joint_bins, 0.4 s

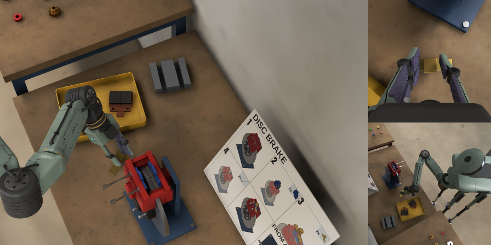R joints 56 105 -97 139 67 -87 117, 640 8 46, 43 -26 -87, -51 -86 0, 36. Torso joints 588. Base. Camera 857 -844 1722, -2 51 -86, 100 6 2

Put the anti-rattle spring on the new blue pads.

128 128 128 128 128 128 128 21 128 128 128 128
